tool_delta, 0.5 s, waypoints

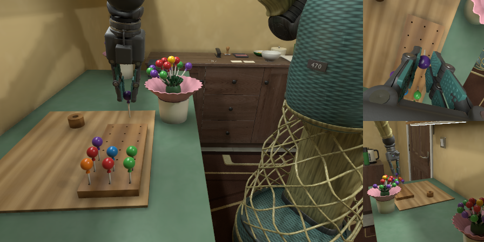R -132 203 546, -10 98 18, 99 8 9, 20. Camera 380, 1 46 89, 100 -2 0

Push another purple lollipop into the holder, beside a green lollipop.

R591623455498560493492
